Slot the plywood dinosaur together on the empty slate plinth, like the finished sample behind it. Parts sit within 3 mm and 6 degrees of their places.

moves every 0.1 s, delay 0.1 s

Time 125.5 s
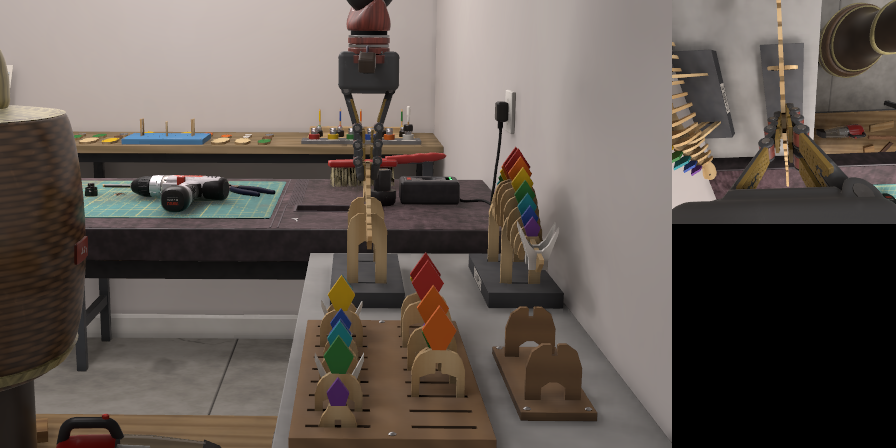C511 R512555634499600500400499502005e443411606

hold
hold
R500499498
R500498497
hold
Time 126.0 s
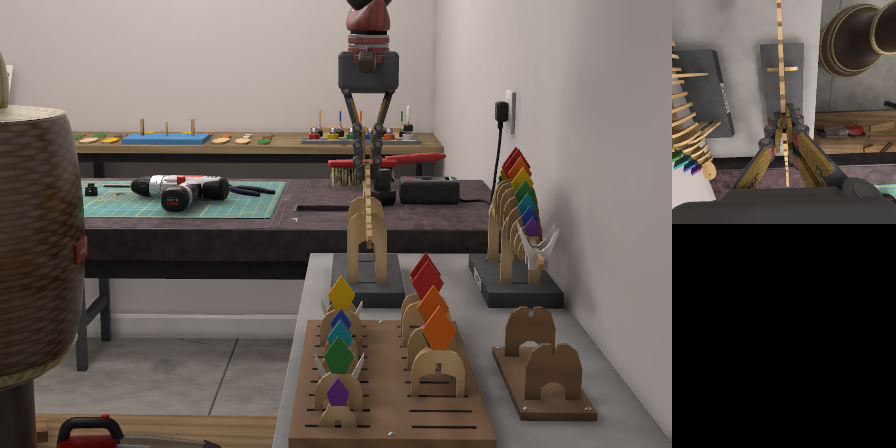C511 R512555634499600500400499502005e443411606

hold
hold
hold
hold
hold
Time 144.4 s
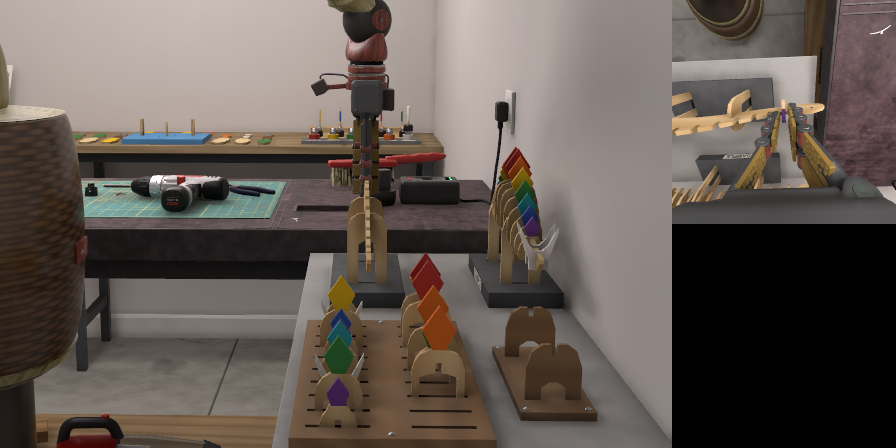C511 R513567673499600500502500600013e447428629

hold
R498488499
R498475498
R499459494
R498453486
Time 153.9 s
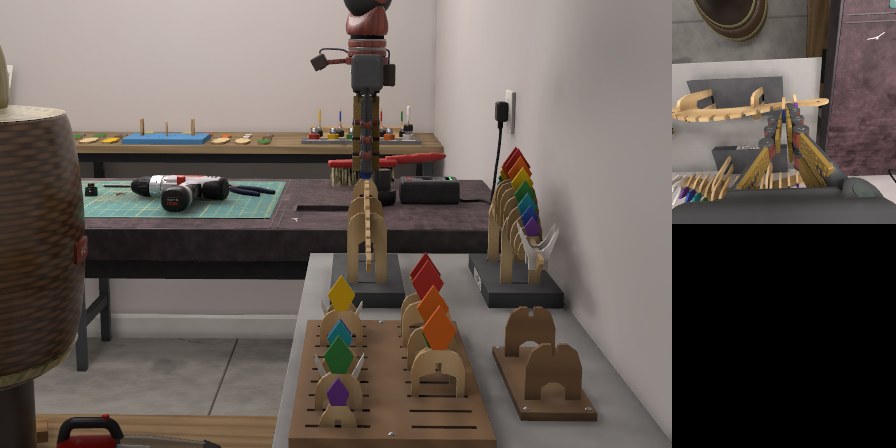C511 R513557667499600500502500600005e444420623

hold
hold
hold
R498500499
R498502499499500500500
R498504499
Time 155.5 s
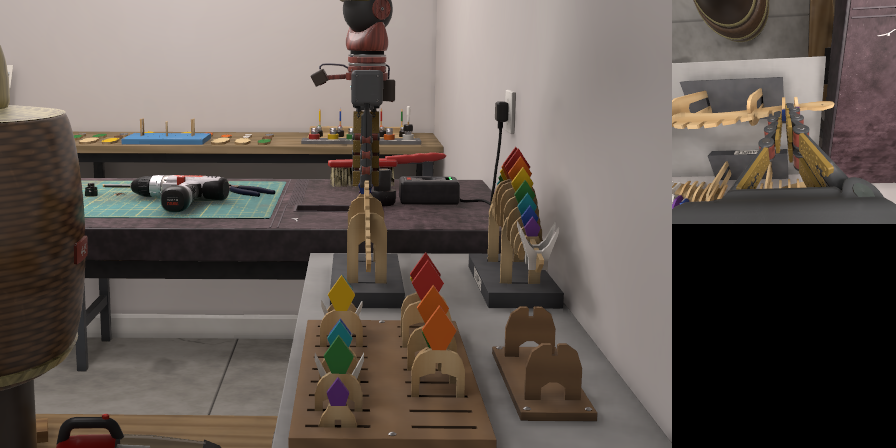C511 R513563667499600499502501600005e446423625

hold
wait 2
R499500499
R499502499500500500510
R499502499500500500507
hold
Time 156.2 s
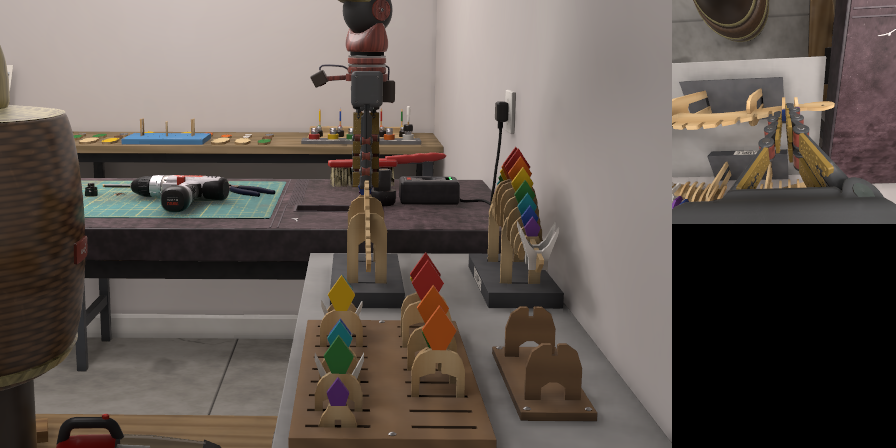C511 R513564667499600499502501600005e447424625

hold
hold
hold
hold
hold
R499488499
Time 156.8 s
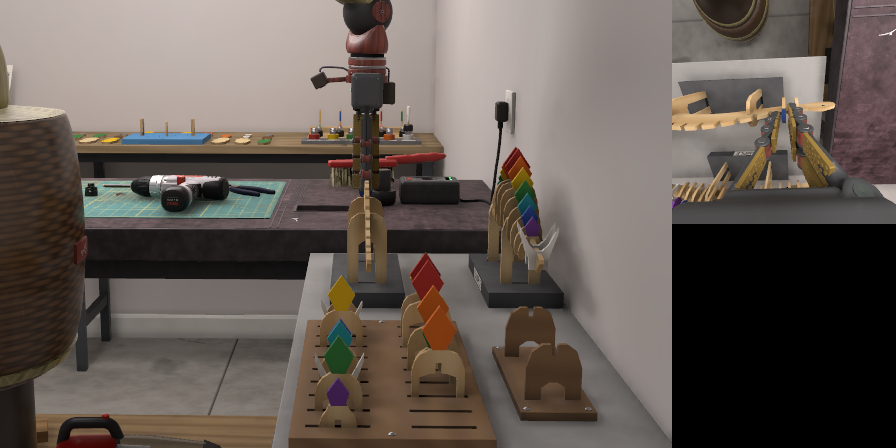C511 R513564667499600499502501600013e447424625

R499477497
R498465489
R495463476500500500505
R495473461
R494489448
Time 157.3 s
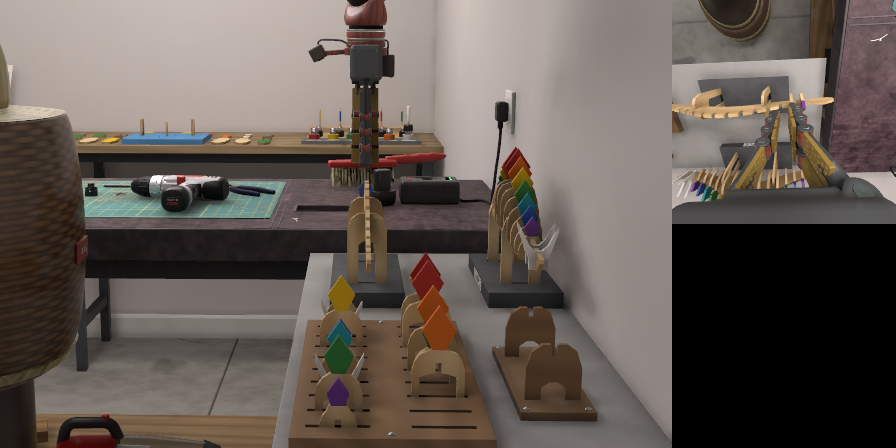C511 R512551661500600499502501600013e443415621

R494501442
R495502443
R494502443
R493501443500500500500
R492501443
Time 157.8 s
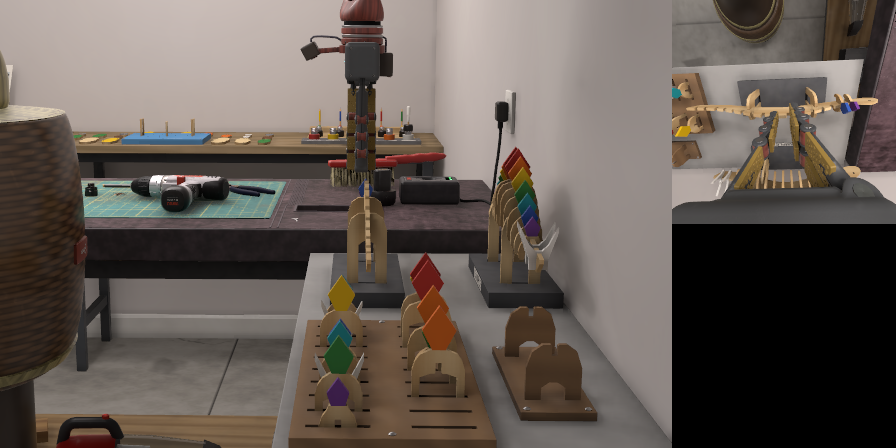C511 R509552632499600500502500600018e441408606

R493501443
R493501442
R493501442
R494501443
R494502443
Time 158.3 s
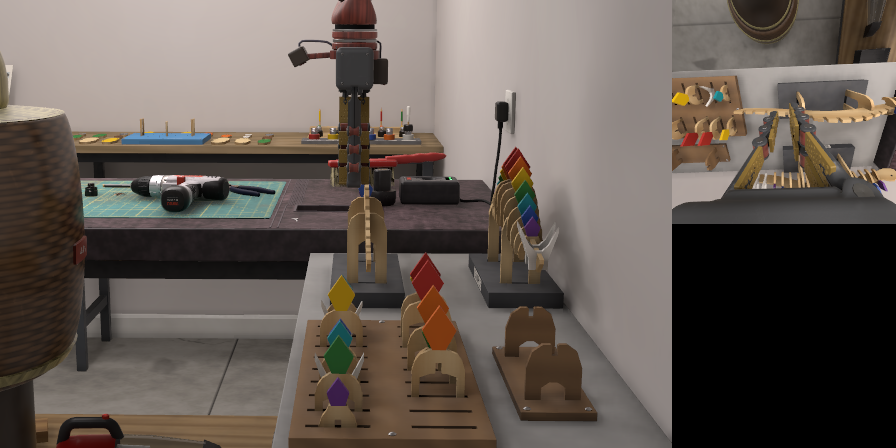C511 R506553603499600501502499600018e440403591

R493502442
R493503443
R494509445
R494519449
R495531460
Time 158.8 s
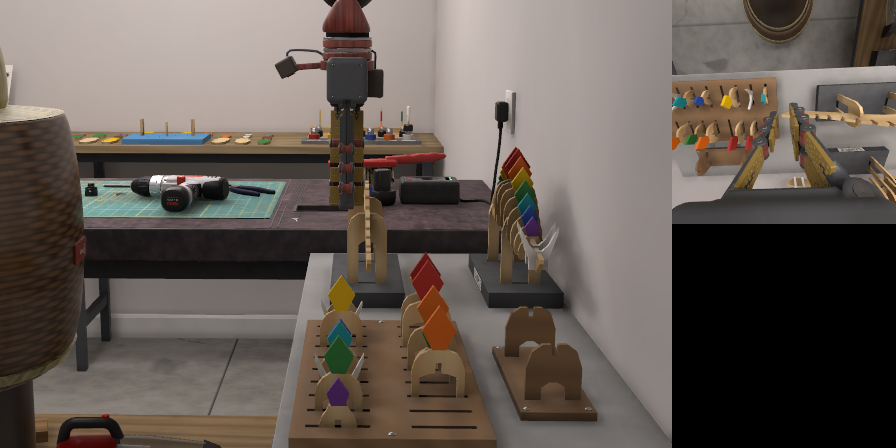C511 R503557574499600501502499600018e440403576

R497538473
R498535486
R499526495
R498512500
R498503501500500499500
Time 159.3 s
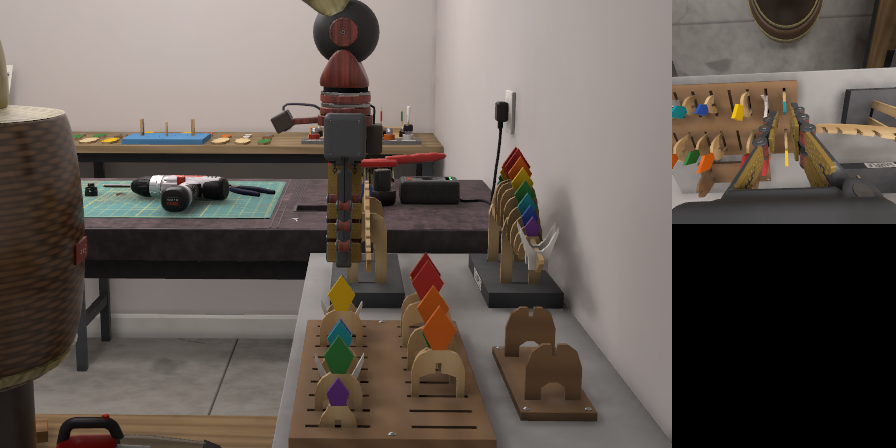C511 R502574564499600500502500600018e448414569

hold
hold
hold
hold
hold
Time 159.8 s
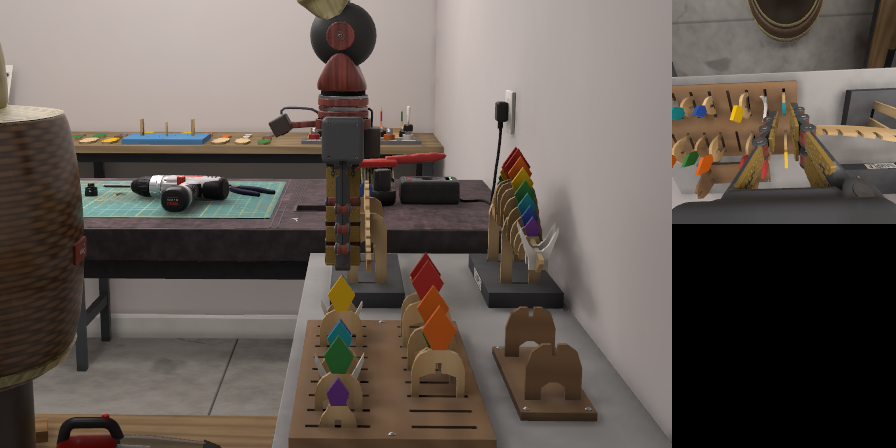C511 R502573564500600500502500600018e448414569

R499499500
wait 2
R499505500
R499512500
R498517500
R499516499
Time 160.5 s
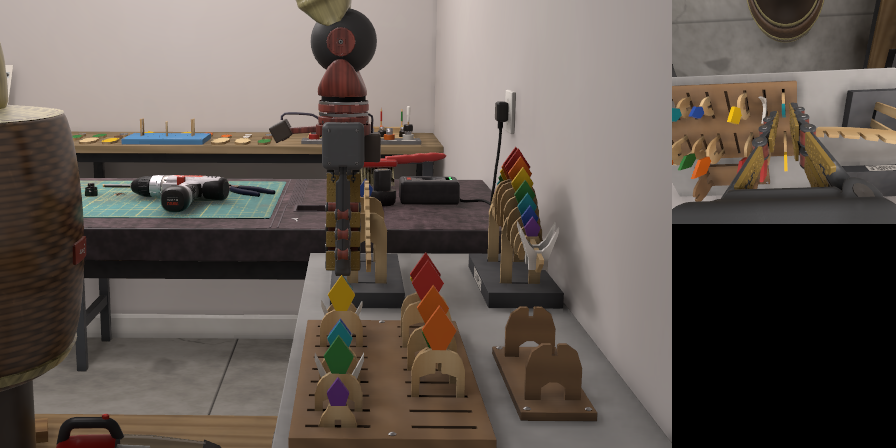C511 R502576564499600500502500600018e450416569

R499510499
hold
R499498500
R498498500500500500482
hold
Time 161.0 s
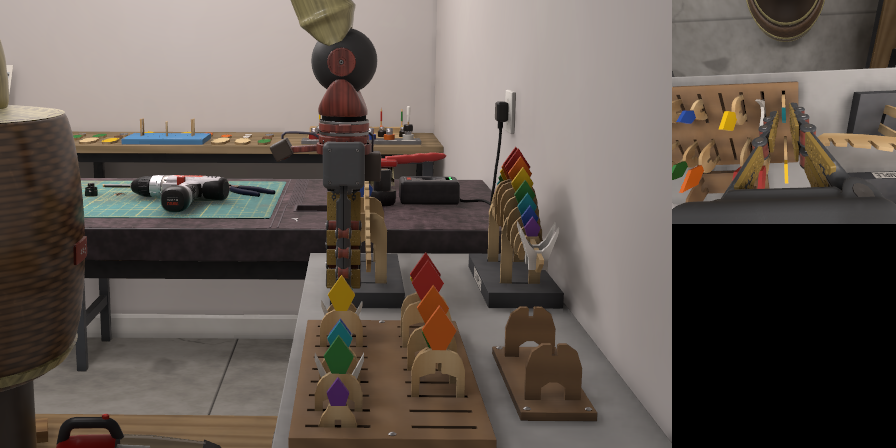C511 R502581564499600500502500600018e452419569

hold
hold
hold
hold
hold
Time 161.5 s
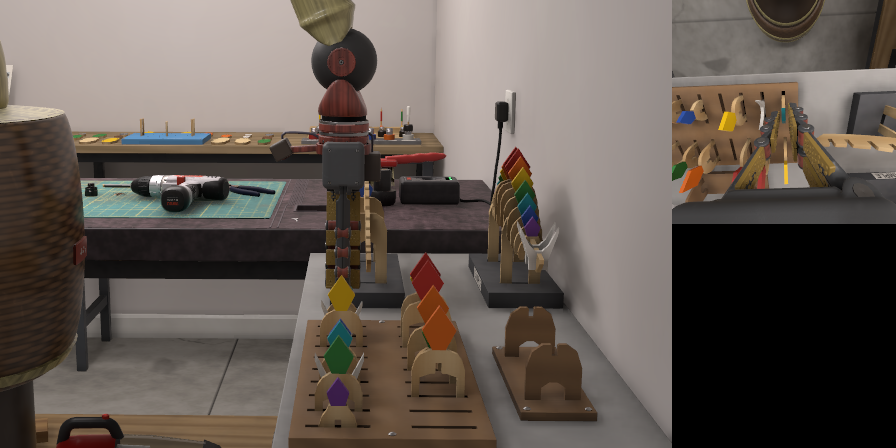C511 R502581564499600500502500600007e452419569

hold
hold
hold
R499496499
R499488500
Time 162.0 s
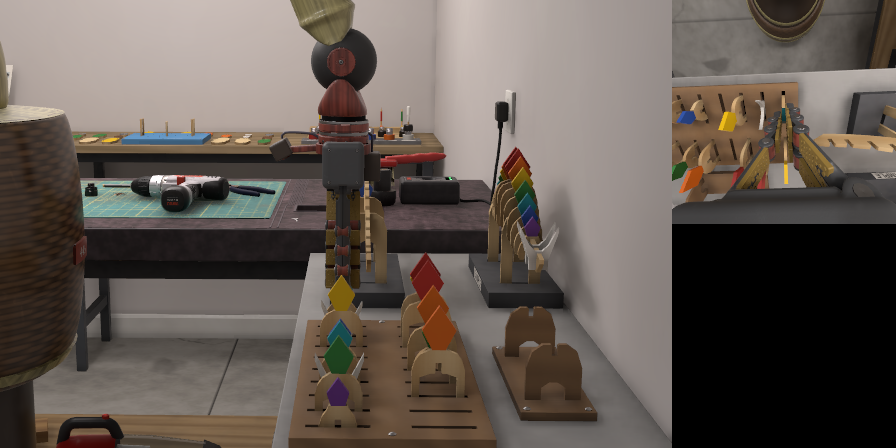C511 R502581564499600500502500600005e452419569

R499478500
R499464500
R499452499
R499445499
R499444501
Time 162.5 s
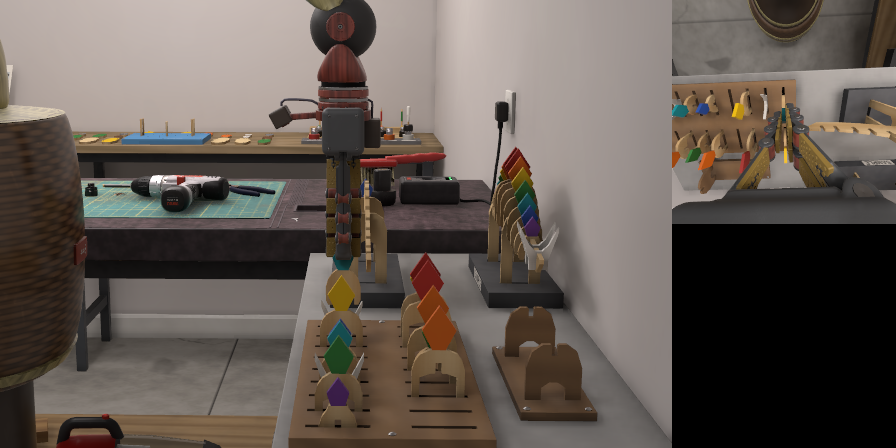C511 R502568564500600500502500600005e445410569

R500445508
R502449518
R503462534
R504476546
R505488554
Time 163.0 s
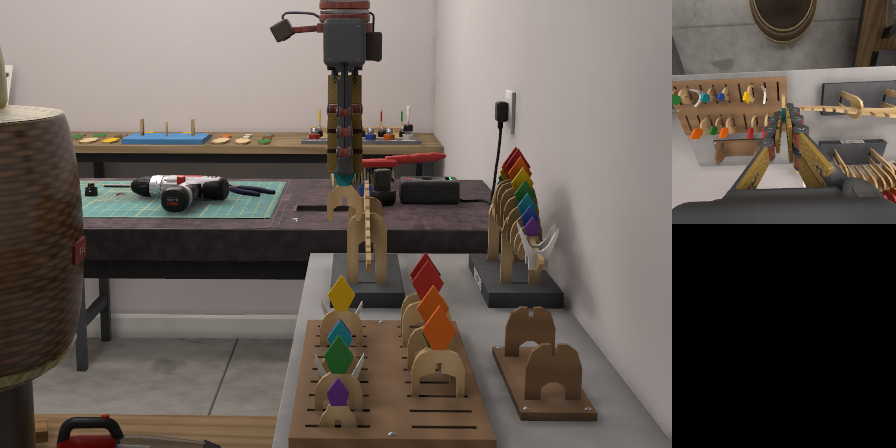C511 R503542571500600500502500600005e432396574

R505493556
R505495556
R505495555
R504495555
R504495555
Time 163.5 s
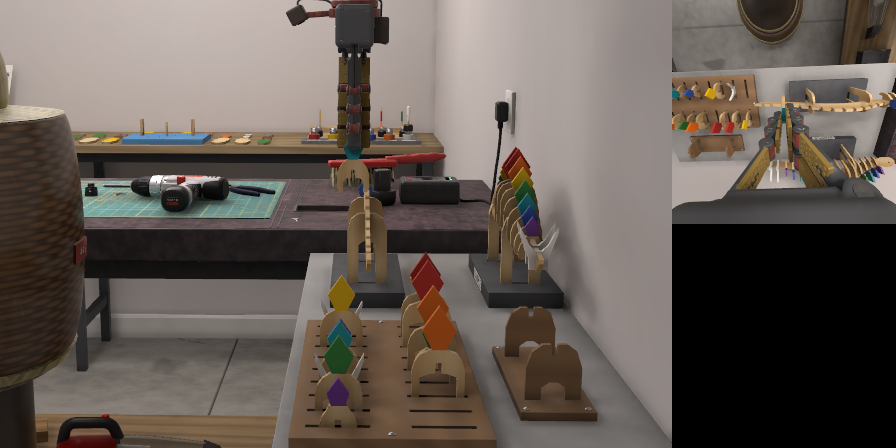C511 R506538603499600499502501600005e432396590

R505494555
R505495555
R505495555
R504495555
R505494555
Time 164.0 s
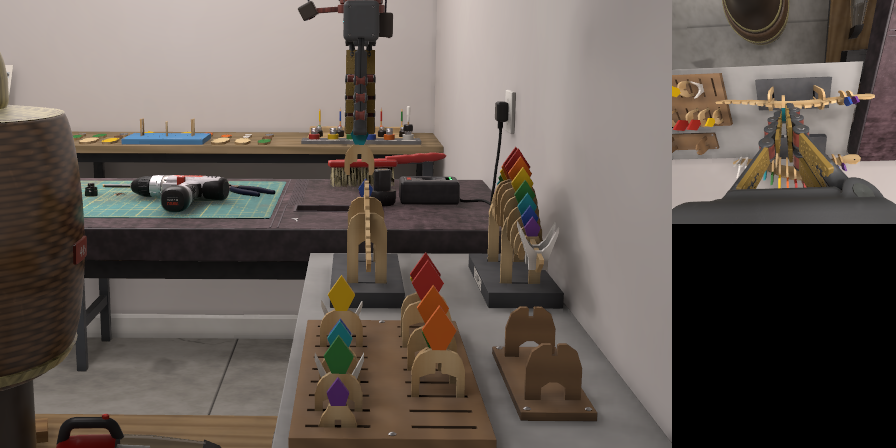C511 R510536632499600499502501600005e435400603

R505495554
R504503552
R503513547
R502528532
R501539515
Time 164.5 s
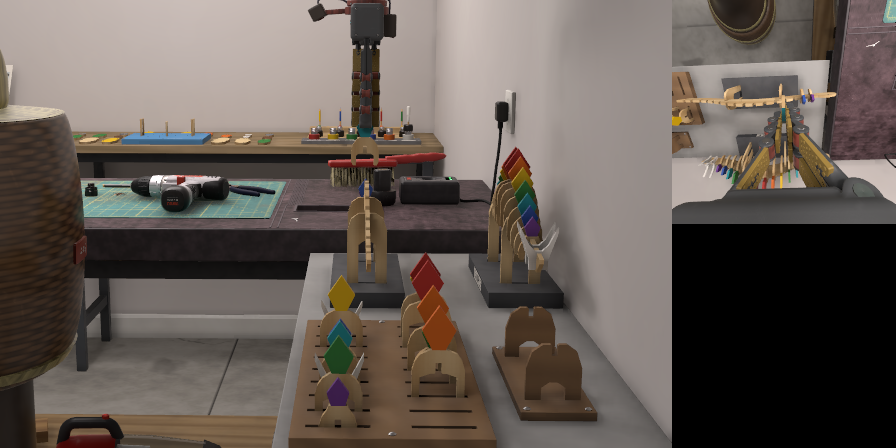C511 R512538657499600499502501600005e438407615

R499537502
R499525498
R499511497
R497504498
hold
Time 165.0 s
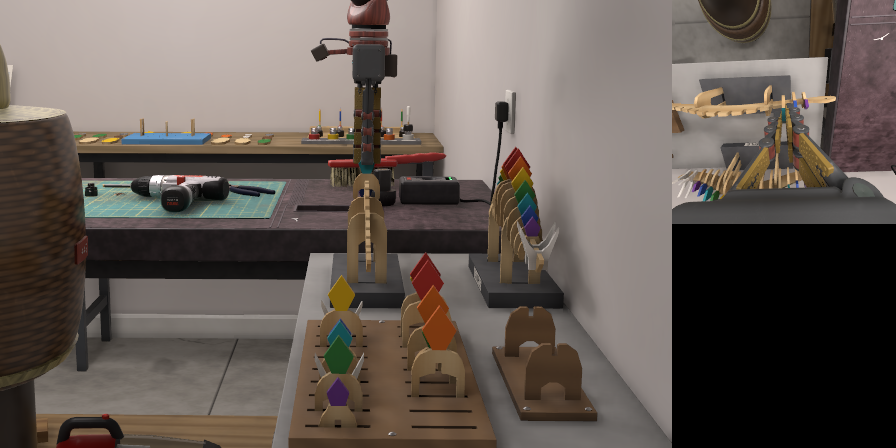C511 R513553661499600500502500600005e443416620

hold
hold
hold
R499497498
R499497497
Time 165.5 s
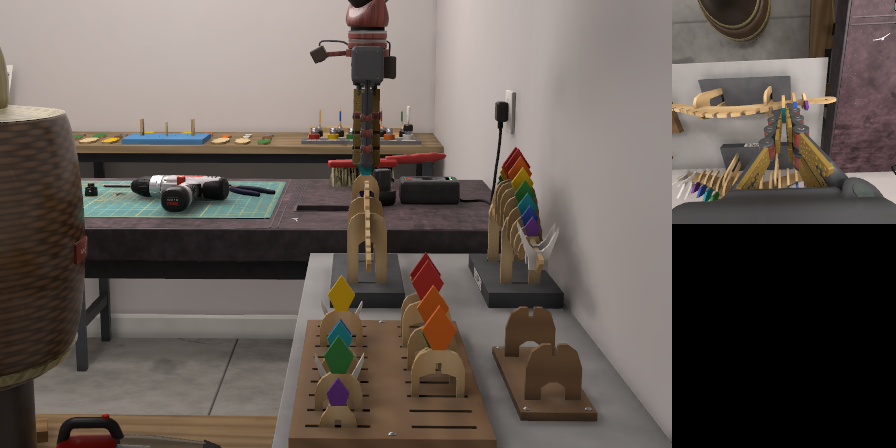C511 R513553661499600500502500600005e443416620

hold
hold
hold
R499500499
R499503500
